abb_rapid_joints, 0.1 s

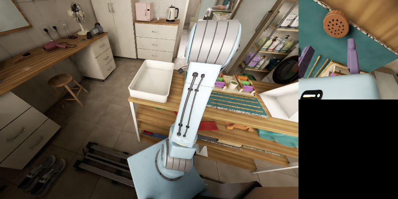R joints 32 16 -16 103 -14 74 13, 379 -312 86, 0 3 -100, 99 10 0, 72. Torso joints 327. Base. Camera 11 151 493, 60 -28 -75, -43 -91 0
MoveAbsJ [31.7,16.4,-16.5,102.5,-14.3,74.5,12.6], vmax, fine, tool0;
g_MoveTo 71.7;
Set_torso [327.3];
Set_base [0.0,0.0,0.0];

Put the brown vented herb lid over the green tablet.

MoveAbsJ [29.8,15.5,-15.5,104.9,-14.6,70.8,13.1], vmax, fine, tool0;
